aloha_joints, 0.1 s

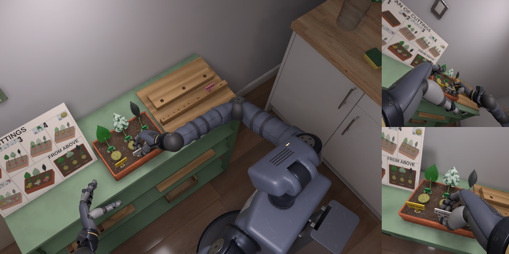R joints 70 13 -76 95 29 -82 106, 600 69 94, 18 42 -89, 94 -35 3, 18, tips 15 30 124, 24 63 125, 6 63 125, -10 41 64, -22 39 59. L joints 27 26 29 102 87 -93 45, 516 303 254, 1 -98 -19, -100 -2 6, 96, tips 15 12 123, 21 -106 124, 4 -106 125, -13 -107 122, -28 -104 102. Torso joints 616. Base. Camera 56 451 1480, 29 -38 -88, -78 -63 2
[0.479, 0.453, 0.513, 1.779, 1.521, -1.621, 0.777, 1.00, 0.015, 0.012, 0.123, 0.021, -0.106, 0.124, 0.004, -0.106, 0.125, -0.013, -0.107, 0.122, -0.028, -0.104, 0.102, 1.215, 0.234, -1.318, 1.658, 0.500, -1.429, 1.843, 0.19, 0.015, 0.030, 0.124, 0.024, 0.063, 0.125, 0.006, 0.063, 0.125, -0.010, 0.041, 0.064, -0.022, 0.039, 0.059, 0.616, 0.000, 0.000, 0.000]

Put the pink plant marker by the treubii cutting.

[0.478, 0.453, 0.514, 1.780, 1.521, -1.621, 0.777, 1.00, 0.015, 0.012, 0.123, 0.021, -0.106, 0.124, 0.004, -0.106, 0.125, -0.013, -0.107, 0.122, -0.028, -0.104, 0.102, 1.220, 0.240, -1.312, 1.670, 0.507, -1.440, 1.840, 0.19, 0.015, 0.030, 0.124, 0.024, 0.063, 0.125, 0.006, 0.063, 0.125, -0.010, 0.041, 0.066, -0.022, 0.039, 0.059, 0.616, 0.000, 0.000, 0.000]
